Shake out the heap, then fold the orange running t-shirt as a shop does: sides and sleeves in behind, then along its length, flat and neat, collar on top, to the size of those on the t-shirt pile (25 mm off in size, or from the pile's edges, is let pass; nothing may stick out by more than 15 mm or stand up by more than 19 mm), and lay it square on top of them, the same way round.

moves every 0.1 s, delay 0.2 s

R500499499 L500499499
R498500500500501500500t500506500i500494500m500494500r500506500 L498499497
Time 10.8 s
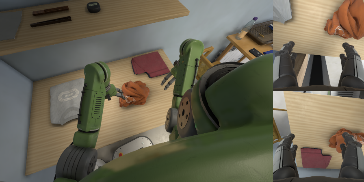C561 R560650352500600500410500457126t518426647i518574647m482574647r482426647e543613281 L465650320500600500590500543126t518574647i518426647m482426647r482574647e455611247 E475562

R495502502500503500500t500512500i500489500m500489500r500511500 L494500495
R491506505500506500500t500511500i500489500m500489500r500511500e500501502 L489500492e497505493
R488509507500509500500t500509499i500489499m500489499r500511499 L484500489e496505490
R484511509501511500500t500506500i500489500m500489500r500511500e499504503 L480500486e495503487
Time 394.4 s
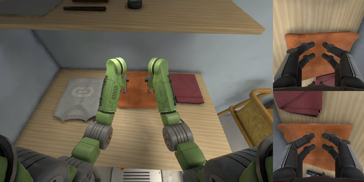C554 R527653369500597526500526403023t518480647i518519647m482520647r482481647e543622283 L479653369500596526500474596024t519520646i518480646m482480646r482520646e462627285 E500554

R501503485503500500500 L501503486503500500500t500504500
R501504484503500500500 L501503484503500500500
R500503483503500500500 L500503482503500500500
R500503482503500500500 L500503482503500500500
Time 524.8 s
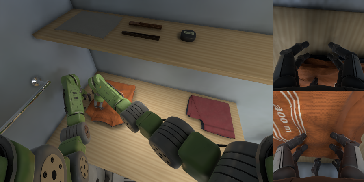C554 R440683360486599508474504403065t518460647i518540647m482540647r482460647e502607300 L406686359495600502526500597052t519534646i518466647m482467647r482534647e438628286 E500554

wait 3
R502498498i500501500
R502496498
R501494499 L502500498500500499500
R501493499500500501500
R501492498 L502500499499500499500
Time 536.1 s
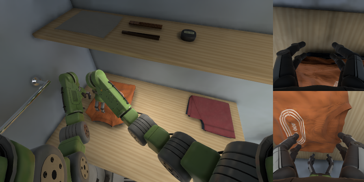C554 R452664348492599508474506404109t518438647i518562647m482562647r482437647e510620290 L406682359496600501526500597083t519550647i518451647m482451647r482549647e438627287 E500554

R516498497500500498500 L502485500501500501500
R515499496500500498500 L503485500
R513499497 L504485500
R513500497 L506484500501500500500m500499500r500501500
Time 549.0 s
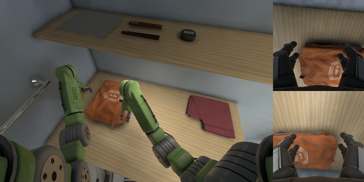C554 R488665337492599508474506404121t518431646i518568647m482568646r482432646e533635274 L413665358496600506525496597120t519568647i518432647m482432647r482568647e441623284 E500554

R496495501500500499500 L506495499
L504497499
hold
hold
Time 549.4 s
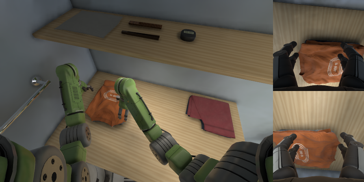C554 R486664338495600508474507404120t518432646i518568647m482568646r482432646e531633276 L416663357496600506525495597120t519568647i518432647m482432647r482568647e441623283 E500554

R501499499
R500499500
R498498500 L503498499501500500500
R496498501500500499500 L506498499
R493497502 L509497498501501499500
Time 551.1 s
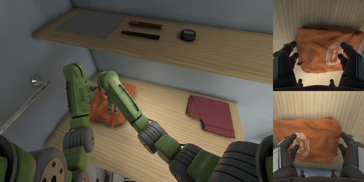C554 R472660343502600508475508404120t518432646i518568647m482568646r482432646e519625285 L431659355502600508525491596120t519568647i518432647m482432647r482568647e446623279 E500554

hold
R504500498t500506500i500495499m500494500r500506500
R507500496500500501500t500512500i500490499m500488500r500512500
R511501495500500502500t500511500i500489499m500488500r500512500
R514501494500500503500t500508500i500488500m500488500r500512500
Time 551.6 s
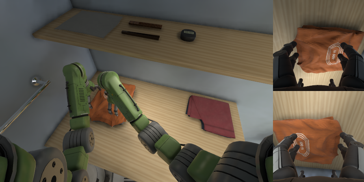C554 R473660343502600508475508404109t518438646i518563646m482562647r482438647e520626284 L431659355502600508525492596120t519568647i518432647m482432647r482568647e446623279 E500554

R516502493500500503500t500505500i500487500m500487500r500513500
R517503492499500504500t500504500i500486500m500487500r500513500
R517505492499500504500t500505500i500487500m500488500r500512500
R516506492500500504500t500507500i500487500m500488500r500512500
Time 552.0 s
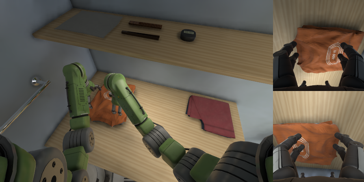C554 R479661340497600508474507404084t518447646i518548646m482547646r482453646e525629280 L431659356502600508525492596120t519568647i518432647m482432647r482568647e446623280 E500554

R516506492500500503500t500509500i500488500m500488500r500512500
R515506493499499503500t500510500i500488500m500488500r500512500
R514507494499499504500t500509500i500488500m500488500r500512500
R513508493499500504500t500511500i500489500m500488500r500512500
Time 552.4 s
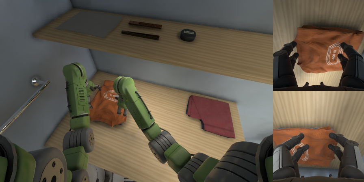C554 R485664338492599507475505403061t518457646i518533646m482533646r482467647e531633276 L431659356502600508525492596120t519568647i518432647m482432647r482568647e446623280 E500554

R512508493500500503500t500512500i500489500m500488500r500512500
R511508494500500503500t500512500i500489500m500489500r500511500
R510508494499500504500t500512500i500496500m500495500r500505500 L501499499
R509509494499500504500t500511500i500496500m500496500r500504500
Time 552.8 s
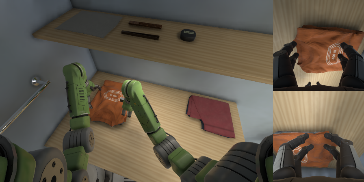C554 R490667335486599507475503403034t518471646i518520646m482519647r482481647e536637272 L431659356502600508525492596120t519568647i518432647m482432647r482568647e445623280 E500554

R507509494500500504500t500508500i500499500m500499500r500501500
R506509495500500504500t500507497i500485495m500485495r500515495
R505510495500500503500t500501500i500499500m500499500r500501500
R504511495500500503500t500502500i500497499m500496499r500504499
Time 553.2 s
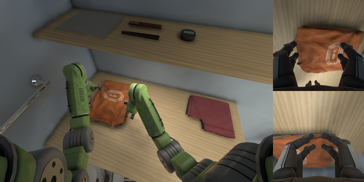C554 R492671333480598506475500403017t518482646i518515646m482514646r482486646e540640268 L431659356502600508525492596120t519568647i518432647m482432647r482568647e446623280 E500554

R503512494501500504500t500513495i500485493m500485492r500515492
R503513494501500504500t500500501i500503501m500504501r500496501
R503514494501500503500t500500501i500500501m500501501r500499501
R502514495501500503500t500495504i500510505m500509504r500491504
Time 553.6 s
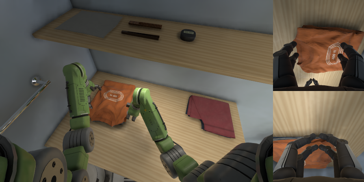C554 R494677331475597506475500403000t518490643i518505642m482506643r482494643e543643263 L431659356502600508525492596120t519568647i518432647m482432647r482568647e446623280 E500554

R501509497t500499501r500495502
R501503498
hold
Ri500501500
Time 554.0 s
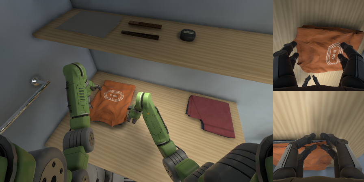C554 R494681330473596507475500403013t518485646i518514647m482515647r482486647e545644261 L431659356502600508525492596120t519568647i518432647m482432647r482568647e445623280 E500554

R501500499
R501506498501500502500
R501512497501500503500
R501515497501500503500
R501515498501500503500
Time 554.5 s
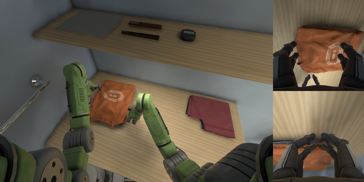C554 R494683330471595508475500403013t518485646i518515647m482515647r482485647e546645259 L431659356502600508525492596120t519568647i518432647m482432647r482568647e446623280 E500554

R499513499501500503500
R498510499
R497507499
R498505499501500501500
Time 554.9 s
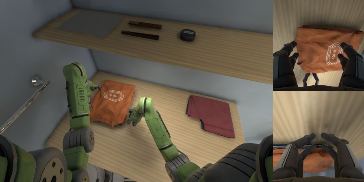C554 R493689329468594508475500403013t518485646i518515647m482515647r482485647e547645256 L431659356502600508525492596120t519568647i518432647m482432647r482568647e445623280 E500554

R498503500
hold
R498499500500500500500
R498499500
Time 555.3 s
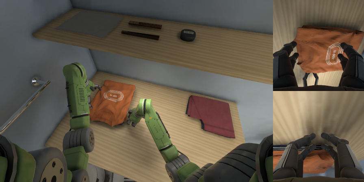C554 R492691330467594509475500403013t518485646i518515647m482515647r482485647e548646256 L431659356502600508525492596120t519568647i518432647m482432647r482568647e445623280 E500554

R497499500
R497499500
hold
hold
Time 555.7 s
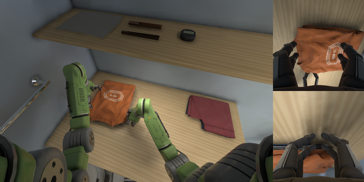C554 R491690330467594509475500403013t518485646i518515647m482515647r482485647e547645257 L431659356502600508525492596120t519568647i518432647m482432647r482568647e445623280 E500554

hold
R499499500
R497498500
R496498500
R496499500
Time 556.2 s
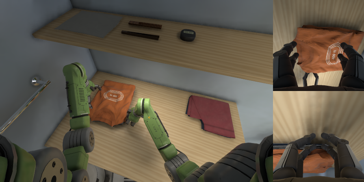C554 R490690330467594509475500403013t518485646i518515647m482515647r482485647e547645258 L431659356502600508525492596120t519568647i518432647m482432647r482568647e445623280 E500554

R497499501
R497499501
R496498500500500501500
R496498500
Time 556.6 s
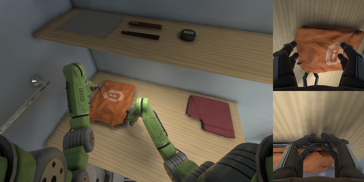C554 R489690331467594509475500403013t518485646i518515647m482515647r482485647e546645259 L431659356502600508525492596120t519568647i518432647m482432647r482568647e446623280 E500554

R497499500
R497499500
R497498500
R497498501
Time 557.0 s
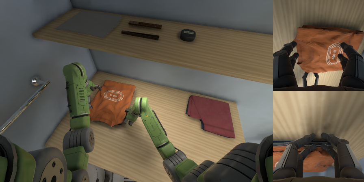C554 R487690331466594509475500403013t518485646i518515647m482515647r482485647e545645259 L431659356502600508525492596120t519568647i518432647m482432647r482568647e445623280 E500554

R497498501501500501500
R497499500
R498499499
hold
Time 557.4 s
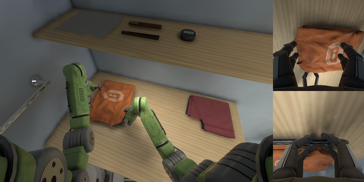C554 R485689332466593509475500403013t518485646i518515647m482515647r482485647e545645260 L431659356502600508525492596120t519568647i518432647m482432647r482568647e445623280 E500554

R500499500r500499500
R500499500
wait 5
R502499498
R505499498
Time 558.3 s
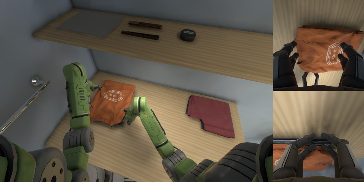C554 R485689332466593509475500403013t518485646i518515647m482515647r482485646e545645260 L431659356502600508525492596120t519568647i518432647m482432647r482568647e445623280 E500554

R508499497
R510499496
R511500496499500499500
R510499496
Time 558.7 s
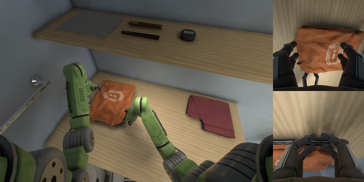C554 R488689331465593509475500403013t518485646i518515647m482515647r482485647e546645258 L431659356502600508525492596120t519568647i518432647m482432647r482568647e446623280 E500554

R508498497500500499500
R506498498500500498500
R504498498
hold
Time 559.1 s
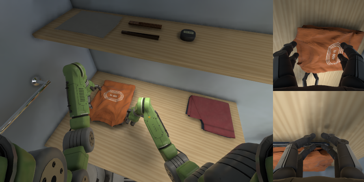C554 R491688330467594509475500403013t518485646i518515647m482515647r482485647e547645257 L431659356502600508525492596120t519568647i518432647m482432647r482568647e445623280 E500554

hold
hold
hold
R500500500
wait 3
Rt500499500i500501500
R502496499500500499500t500493500i500506500m500506500r500494500
R503492499499500498500t500488500i500512500m500512500r500489500
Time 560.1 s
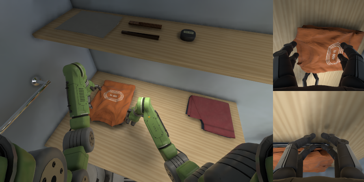C554 R491688330468594509475500403014t518485646i518515647m482515647r482485647e547645258 L431659356502600508525492596120t519568647i518432647m482432647r482568647e445623280 E500554

R503489500499500497500t500484500i500516500m500516500r500484500
R503488500499500497500t500483500i500518500m500518500r500482500
R503487500499500496500t500482500i500519500m500519500r500481500
R502486500499500496500t500482500i500519500m500519500r500481500
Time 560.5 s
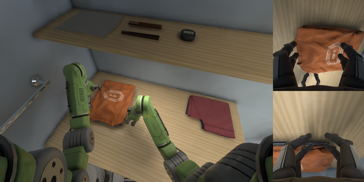C554 R493684330471596507475500403045t518469647i518530647m482530647r482470647e546644259 L431659356502600508525492596120t519568647i518432647m482432647r482568647e445623280 E500554

R501486500499500497500t500482500i500519500m500519500r500481500
R501487501499500497500t500485500i500517500m500517500r500483500
R500488501500500497500m500511499
R499489501501500497500i500506499
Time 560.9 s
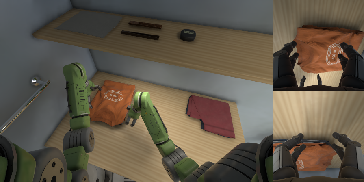C554 R493679330476597506474500403090t518447647i518552647m482552647r482448647e544643263 L431659356502600508525492596120t519568647i518432647m482432647r482568647e446623280 E500554

R499489502501500496500
R499489502500500496500
R499489502500500496500
R498490502500500497500
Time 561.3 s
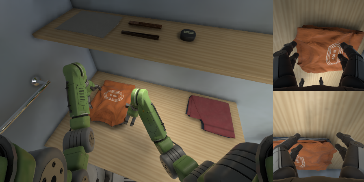C554 R493674332481598507474502403100t518442647i518558646m482558646r482442647e541641265 L431659356502600508525492596120t519568647i518432647m482432647r482568647e445623280 E500554

R497490503500500497500
R497490504501500496500
R497489504501500496500
R496490504500500497500
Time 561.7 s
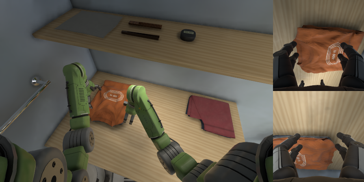C554 R492670333486599507474504403100t518442647i518558646m482558646r482442647e538639269 L431659356502600508525492596120t519568647i518432647m482432647r482568647e446623280 E500554

R495490504500501497500
R495490505501501496500
R495491504501500497500
R495492503500500498500
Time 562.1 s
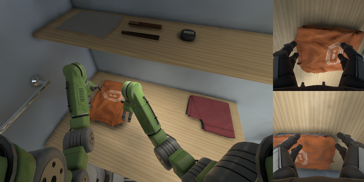C554 R490666335492599508474506404100t518442647i518558646m482558646r482442647e535636272 L431659356502600508525492596120t519568647i518432647m482432647r482568647e446623280 E500554

R496494503500500498500
R498496502e497493504
Re499495502
hold
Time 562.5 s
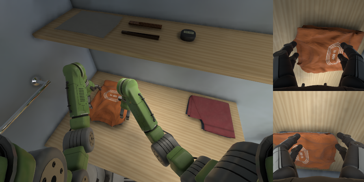C554 R488664337495600508474507404100t518442647i518558646m482558646r482442647e533633275 L431660356502600508525492596120t519568647i518432647m482432647r482568647e446623280 E500554

hold
R501499499
Rt500504500i500497500m500497500r500502500 Lt500497500i500503500m500503500r500497500
R498500501t500510500i500491500m500491500r500507500 L504501500t500491500i500508500m500508500r500491500
R494501502500500499500t500512500i500487500m500487500r500511500 L507503502t500488500i500512500m500512500r500488500
R489503504i500487500m500487500r500511500 L510506504499500500500t500490500i500512500m500511500r500488500
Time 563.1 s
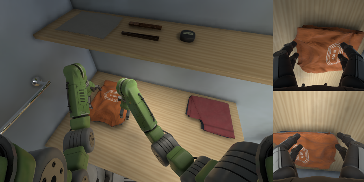C554 R488665337495600508474507404097t518444647i518557646m482557646r482443647e532634275 L431660356502600508525492596116t519566647i518434647m482434647r482566647e446624280 E500554

R487505506t500505500i500487500m500488500r500511500 L512508505499500499500t500494500i500512500m500512500r500488500
R485507507499500500500t500503500i500487500m500488500r500511500 L515510505499500499500t500496500i500512500m500512500r500488500
R484508507t500504500i500488500m500488500r500511500 L516512505498500499500t500495500i500512500m500512500r500488500
R485510506499500500500t500506500i500488500m500488500r500512500 L515513505498500499500t500494500i500512500m500512500r500488500
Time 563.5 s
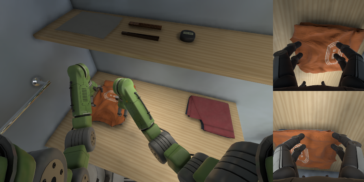C554 R483667340496600508474507404070t518455647i518541646m482542646r482456647e528633278 L435664358503600507525493596090t519554647i518448647m482448647r482551647e447625281 E500554

R487511505499500499500t500509500i500488500m500488500r500512500 L513514504499500499500t500492500i500512500m500512500r500488500
R490511504499500499500t500512500i500494500m500494500r500512500 L510514503499500499500t500491500i500512500m500512500r500488500
R492510503499500500500t500512500i500495500m500495500r500506500 L508513502499500499500t500491500i500512500m500512500r500488500
R496507501t500512500i500497500m500496500r500506500 L505508501499500499500t500491500i500512500m500512500r500488500
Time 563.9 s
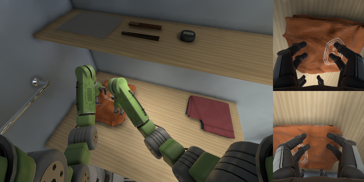C554 R476671342497600505474505403048t518463647i518527646m482528647r482470647e524632282 L441670360504600504525495597068t519547647i518463647m482462647r482537647e448627283 E500554

Rt500508498i500486497m500486497r500514496 Lt500489500i500505500m500505500r500495500
Rt500502500i500499500m500498500r500503500 L501499499t500488500i500505500m500505500r500495500
Rt500505499i500495499m500495499r500506498 Lt500488500i500503500m500504500r500497500
Rt500500501i500505502m500505502r500495502 Lt500496499i500507498m500508498r500493498
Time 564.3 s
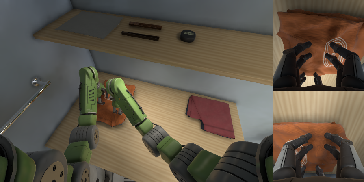C554 R475674343497600505475504403027t518477646i518519645m482519645r482481645e524632282 L442673360506600502525496597044t519534647i518474647m482473647r482526647e448627284 E500554

Ri500503501m500504501r500496501 Lt500486496i500524492m500524492r500477492
Lt500498500i500501500m500501500r500499500
Lt500488497i500512496m500512496r500488496
Lt500503502i500488504m500488504r500512504
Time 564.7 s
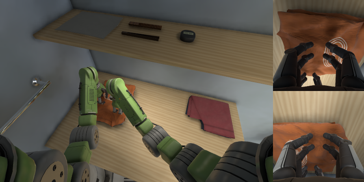C554 R475674343497600505474504403029t518477647i518522647m482522647r482478647e524632282 L442673360506600503525496597018t519521645i518487643m482488643r482513643e448627284 E500554

hold
hold
R500505499 L502506499
R499511499 L502513500
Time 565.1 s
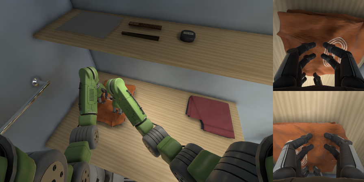C554 R475674343497600505474504403030t518477647i518523647m482523647r482477647e524632282 L442673360506600503525496597026t519522646i518480646m482480646r482520646e448627284 E500554

R500514499 L502517500499500500500
R501515500500500500500 L501517499
R501515499 L501517499
R500513499 L501515499
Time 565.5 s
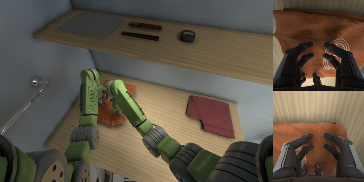C554 R474679343497600505475504403030t518477647i518523647m482523647r482477647e524633282 L443679361506600502525497597029t519523647i518477647m482478647r482523647e449629284 E500554

R501510499500500500500 L501511498
R501507499 L500507498
hold
L501501499
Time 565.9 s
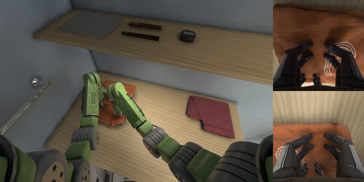C554 R474684343498600504475504403030t518477647i518522646m482523647r482477647e524634281 L443685361506600502525497597029t519523647i518477647m482477647r482523647e449631283 E500554

R501500499i500501500
Lm500499500
hold
hold
hold
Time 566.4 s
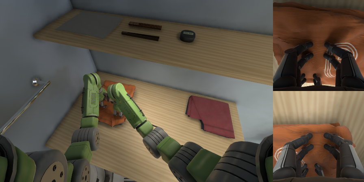C554 R474685343498600504475504403030t518477647i518522646m482523647r482477647e524634281 L443685361506600502525497597029t519523647i518477647m482477647r482523647e449631283 E500554

R501496499i500502501 L501496499
R501492499 L501492499i500499500
R501486499 L501486499
R500483499 L500482499
R500483499i500499500 L500482500
R501486500 L501486500
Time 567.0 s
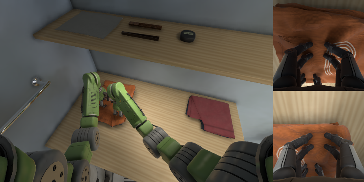C554 R474681343497600504475504403031t518477647i518524647m482523647r482477647e524633282 L443681360506600502525497597030t519523647i518477647m482477647r482523647e449630283 E500554

R500491504 L500491502
R499496509501500500500 L499495505501500501500
R498499516 L497497511
R498499520 L496498514501500501500i500501500
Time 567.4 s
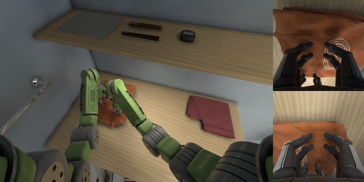C554 R474676344497600505475504403030t518477647i518523647m482523647r482477647e523631284 L442676361506600502525497597030t519523647i518476647m482477647r482523647e448628285 E500554

R497499525501500500500 L495498517
R497499527 L495497518501500501500
R496498527502500501500 L495497518
R497498526 L496498517501500502500
